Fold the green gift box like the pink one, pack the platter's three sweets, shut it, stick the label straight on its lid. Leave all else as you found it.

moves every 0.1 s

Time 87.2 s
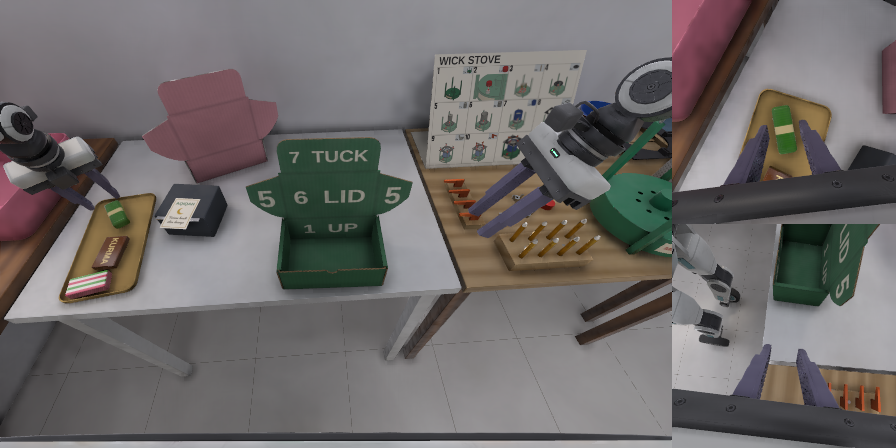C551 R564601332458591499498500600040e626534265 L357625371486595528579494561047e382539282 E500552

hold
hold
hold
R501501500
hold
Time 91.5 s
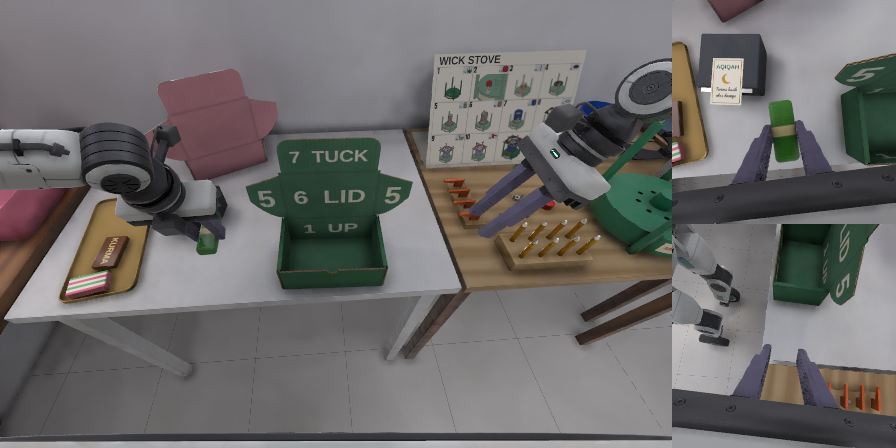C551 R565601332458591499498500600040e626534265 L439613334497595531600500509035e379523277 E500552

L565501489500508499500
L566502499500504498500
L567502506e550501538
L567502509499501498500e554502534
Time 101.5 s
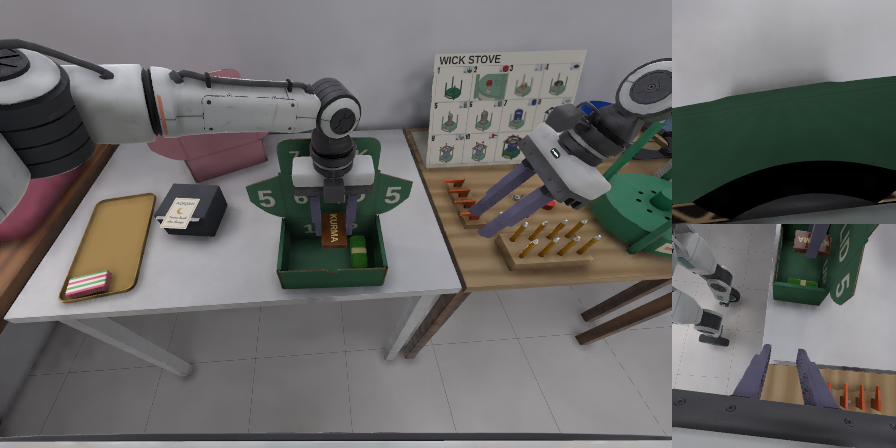C551 R565601332458591499498500600040e626533265 L498616339500600500600500504049e433531305 E500552

L499519500
L500540500
L500548500
L500544501
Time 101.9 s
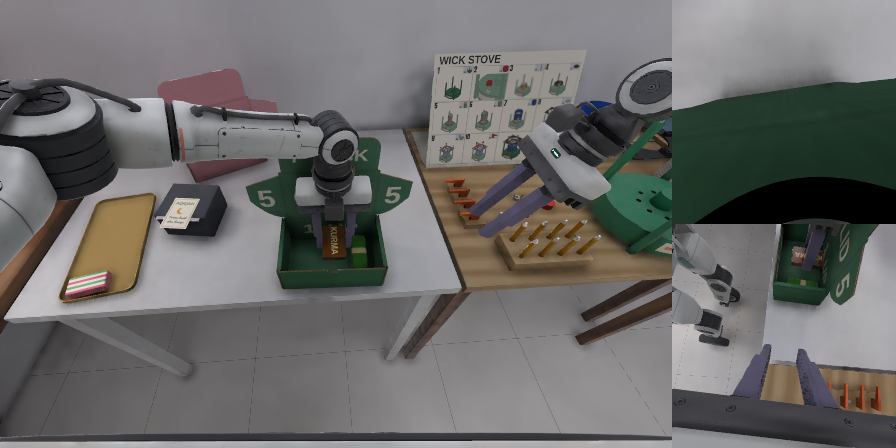C551 R565601332458591499498500600040e626533265 L498630339500600500600500504049e435539305 E500552

L500532500e507516499
L500519500500500500506
L499508500
hold
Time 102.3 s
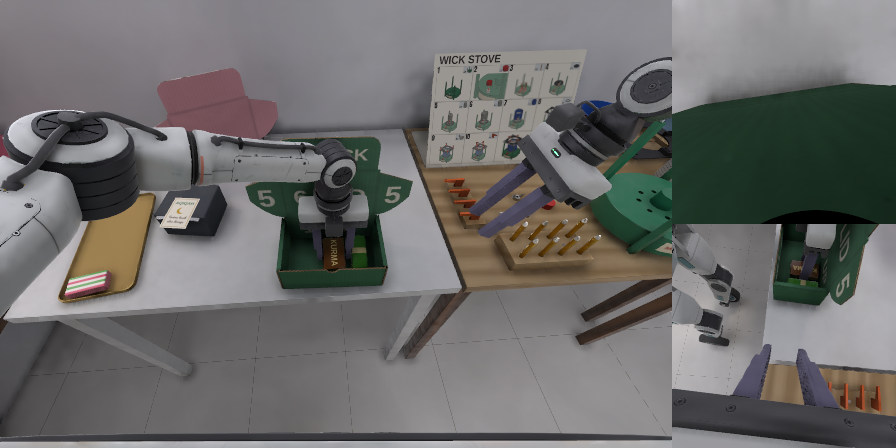C551 R565601332458591499498500600040e626533265 L498640339500600500600500504053e437544305 E500552

L500499500
hold
hold
hold
L500475500
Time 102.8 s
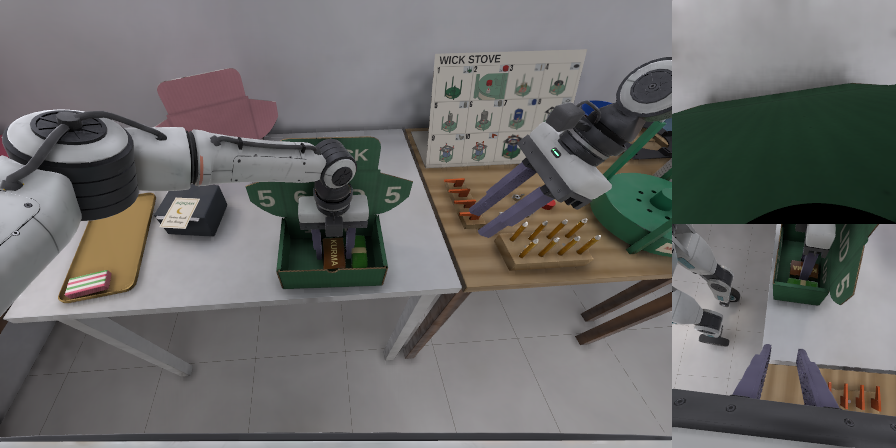C551 R565601332458591499498500600040e626533265 L498639339500600500600500504055e437544305 E500552

L499451500
L494446499e484468501
L486454497e479470498
L468469495e466478495
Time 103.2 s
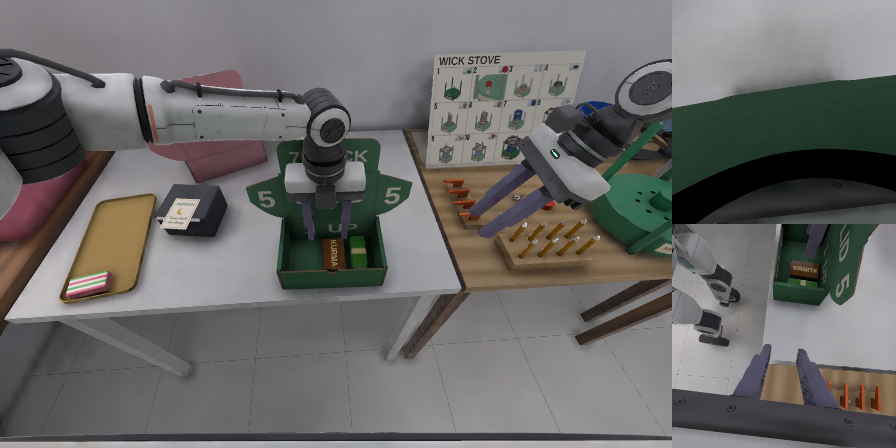C551 R565601332458591499498500600040e626533265 L493618339500600501600500504055e430532305 E500552

L451484492e452485490
L440493490
L436496489
L434499488
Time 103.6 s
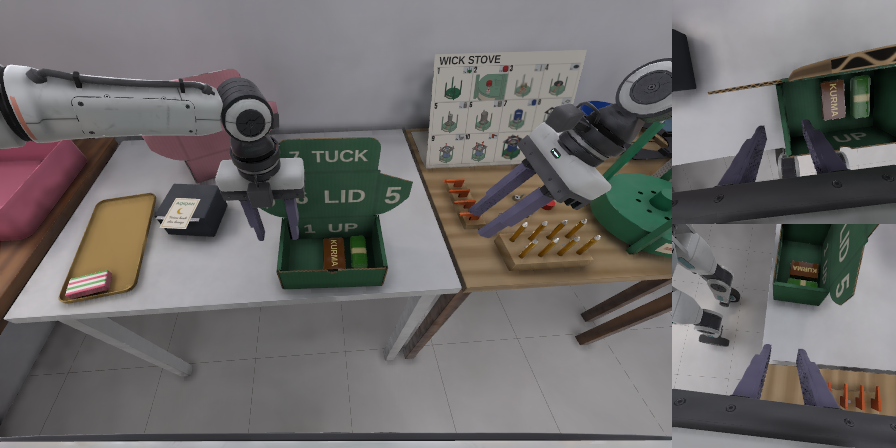C551 R565601332458591499498500600040e626533265 L470614335501600500600499504055e407527299 E500552

L434498489499498501500e448495470
L435499489499492501500e454496468
L437501490499484501500e457499465
L438503491500473501500e463501465
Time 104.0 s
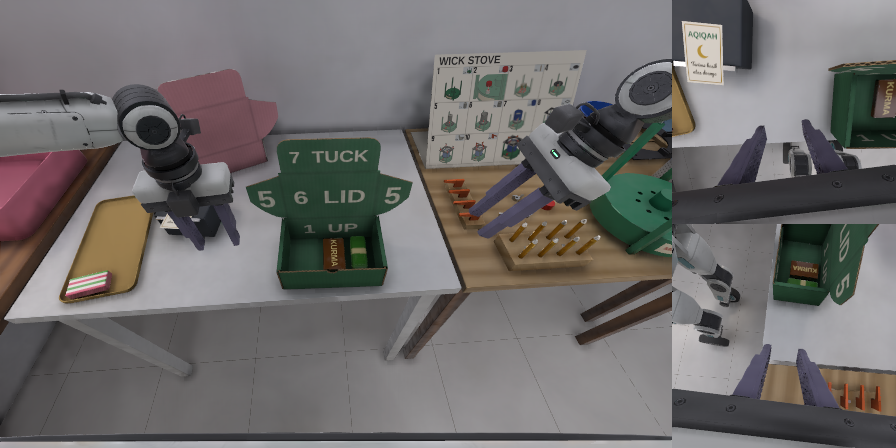C551 R565601332458591499498500600040e626533265 L438614330500600500598500522055e385527284 E500552

L439504492500464501500e468502465
L439504492499460500500e472505465
L439504493499459500500e475504464
L439505492500459501500
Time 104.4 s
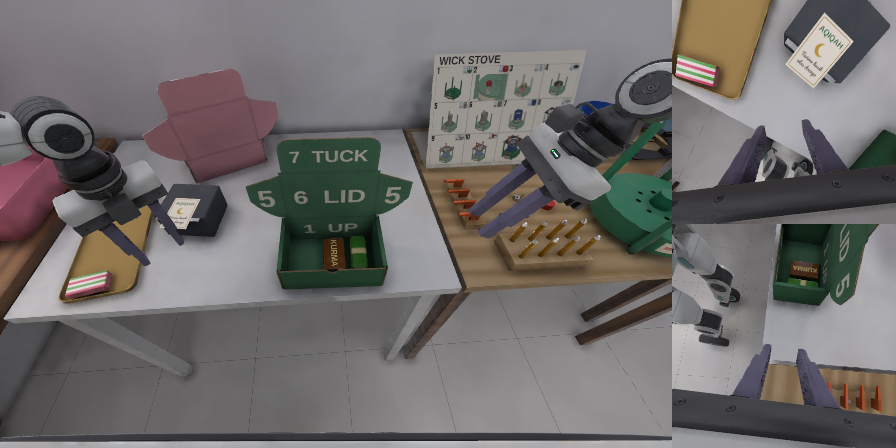C551 R565601332458591499498500600040e626533265 L411616327501600500567500574055e372528268 E500552

L439504492500460501500
L439504493500460501500
L439505492500459501500
L439505492500459500500
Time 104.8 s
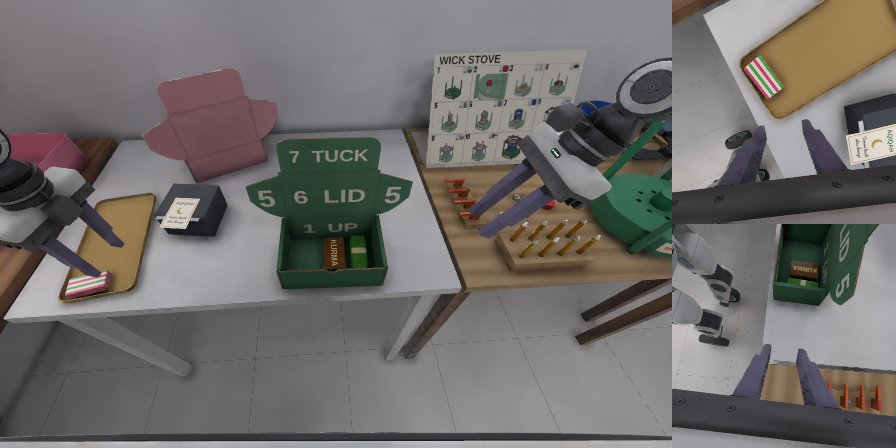C551 R565601332458591499498500600040e626533265 L387617324500600500519500598055e365531254 E500552

L442506492500461500500
L455515494500470501500e498503492
L470523497500480501500e500502500
L485517499500490501500e501501503
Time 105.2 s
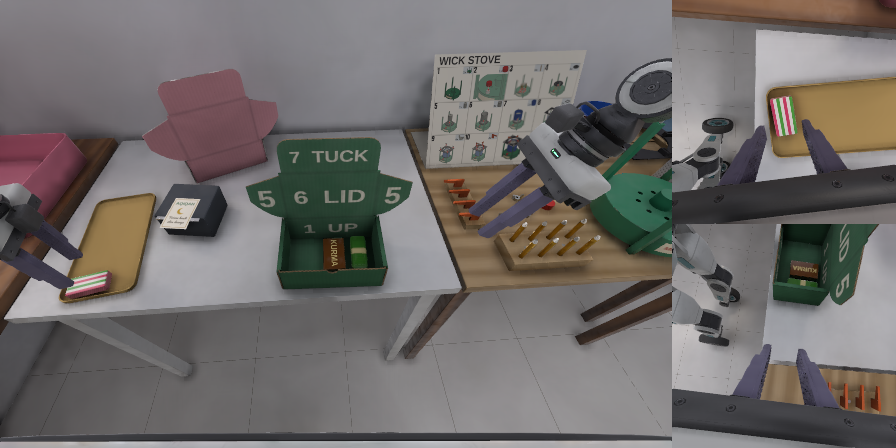C551 R565601332458591499498500600040e626533265 L366625321500600500470500596055e363533250 E500552

hold
hold
hold
hold
hold
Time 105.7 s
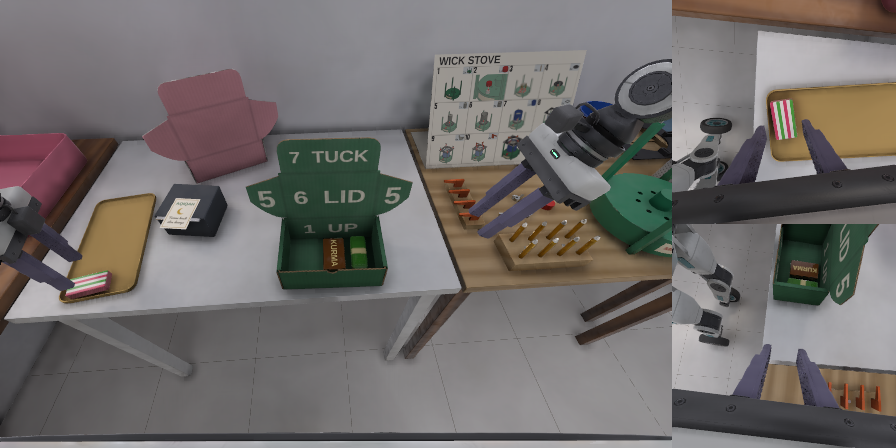C551 R565601332458591499498500600040e626533265 L366626321500600500470500595055e364533250 E500552

L500518500
L500535500
L500533499
L500520500
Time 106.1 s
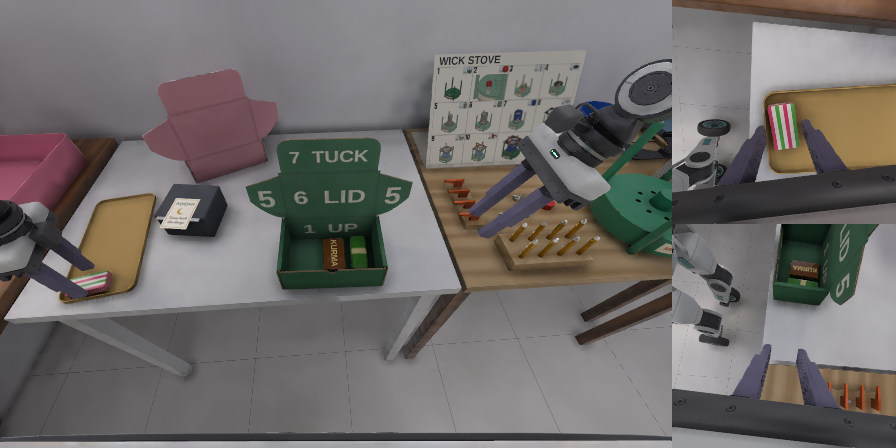C551 R565601332458591499498500600040e626533265 L366636321500600500470500595055e365536253 E500552

L501509500
L501502500
hold
L500500499500500500497
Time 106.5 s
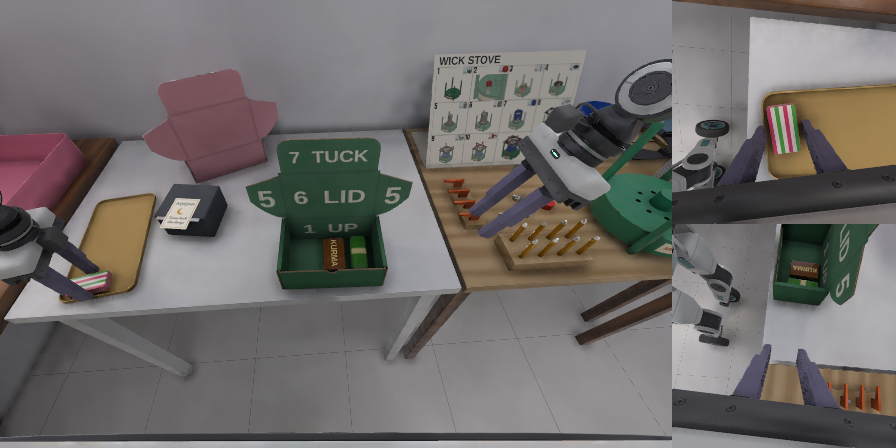C551 R565601332458591499498500600040e626533265 L366639321500600500470500595055e365536254 E500552

L500500500500500500496
hold
L500500500500500500497
hold
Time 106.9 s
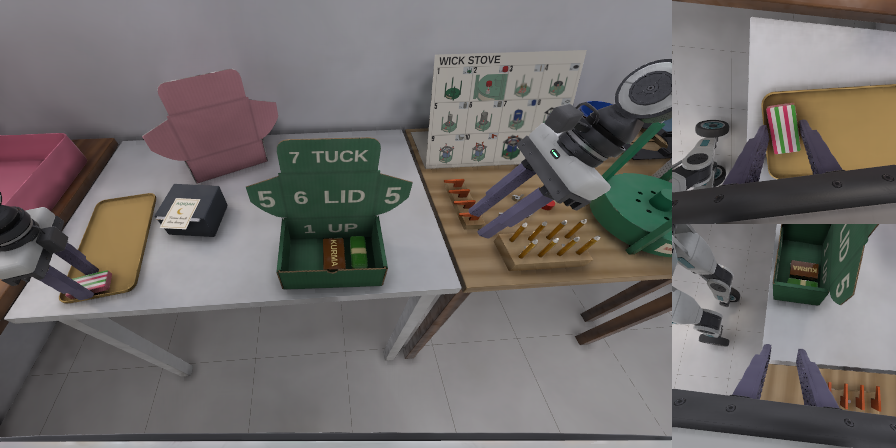C551 R565601332458591499498500600040e626533265 L366639321500600500470500595048e365536254 E500552

L500500500500500500497
hold
L500500500500500500497
hold
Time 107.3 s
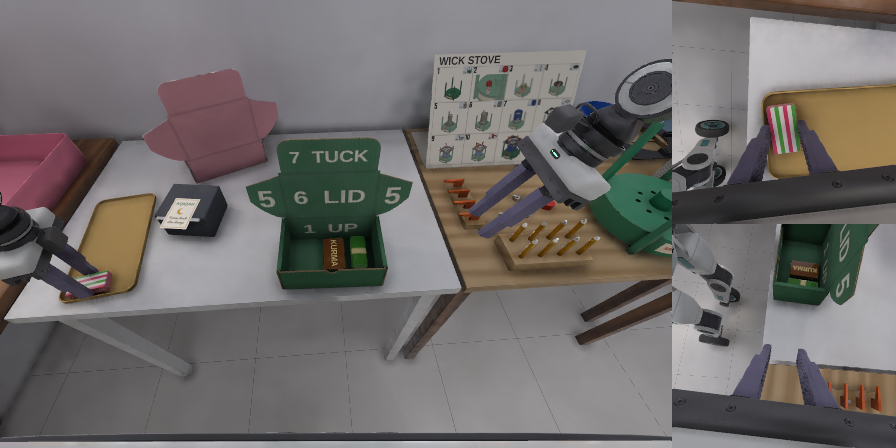C551 R565601332458591499498500600040e626533265 L366639321500600500470500595043e365536254 E500552

L500500500500500500497
hold
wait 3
L501480500
L504461500500502500500
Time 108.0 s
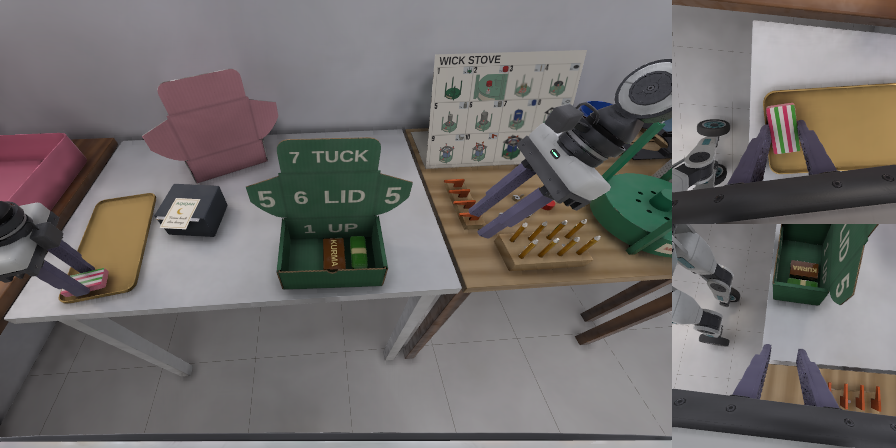C551 R565601332458591499498500600040e626533265 L366635321500600500470500595041e365536253 E500552

L515460502500511500500
L530472504499520500500
L545482507499530500500e504493510
L555489508500537500500e506493517
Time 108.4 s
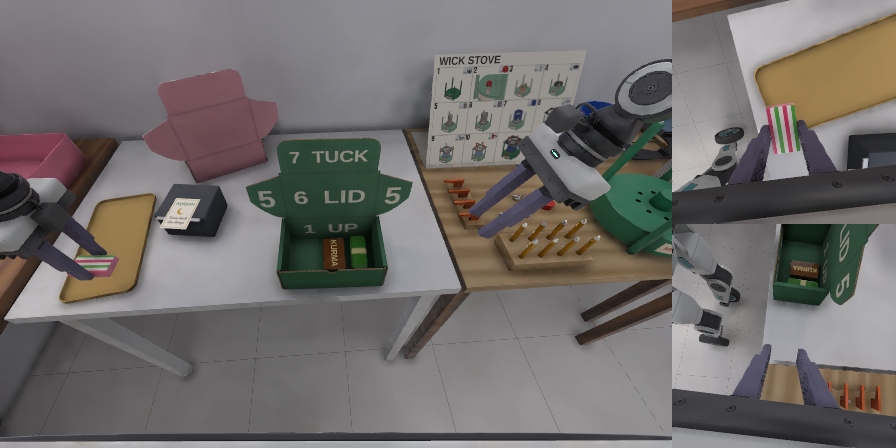C551 R565601332458591499498500600040e626533265 L382621323499600500506500600041e364533252 E500552

L559492507500540500500e509492523
L560493508500540499500
L560493508499540499500
L560493508499540500500
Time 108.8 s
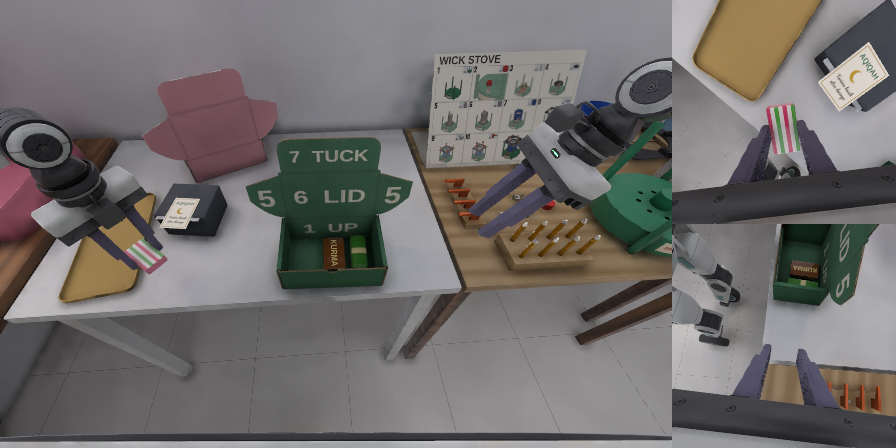C551 R565601332458591499498500600040e626533265 L408618326499600500563501578041e369529263 E500552

L560492508500540500500
L560492508500540499500e524491534
L560493508500540499500
L561493508500537499500
